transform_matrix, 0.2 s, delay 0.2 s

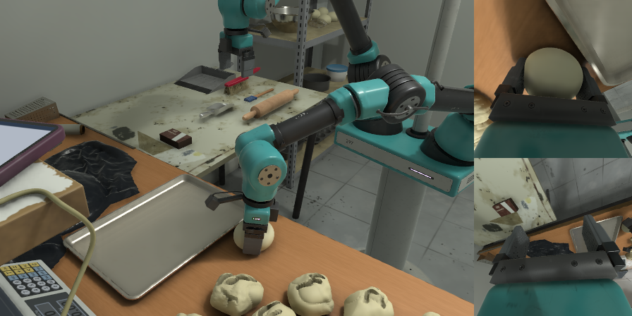R 589 -302 1119, 0 0 -100, 0 100 0, 94. L 848 81 866, 7 -6 -100, -67 -74 0, 81. Camera 1329 621 1483, -55 -68 -49, -78 63 0
right matrix: -1.000 0.000 0.000 0.589 0.000 1.000 0.000 -0.302 0.000 0.000 -1.000 1.119; gripper: 0.094
left matrix: 0.738 -0.671 0.073 0.848 -0.668 -0.742 -0.064 0.081 0.097 -0.001 -0.995 0.866; gripper: 0.081

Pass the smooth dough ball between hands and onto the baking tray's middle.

right matrix: -1.000 0.000 -0.007 0.590 0.000 1.000 0.005 -0.301 0.007 0.005 -1.000 1.119
left matrix: 0.738 -0.671 0.072 0.848 -0.668 -0.741 -0.065 0.081 0.097 0.000 -0.995 0.869; gripper: 0.080
